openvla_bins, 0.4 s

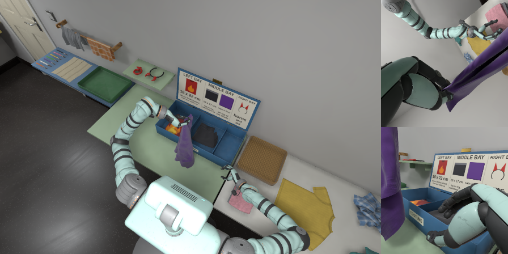R 190 270 1224, -72 8 69, 9 -97 21, 33, tips 13 16 104, 18 62 105, 4 62 105. L -17 -39 995, 76 -19 62, -49 -80 36, 0, tips 11 -39 102, 18 -44 105, 2 -43 104. Base. Camera 1385, 1 -56 -83

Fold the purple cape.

128 126 135 113 103 149 106 128 127 128 128 128 128 128 128 128 139 134 126 135 155 156 0 128 128 128 128 128 128 128 128 128 128 128 128
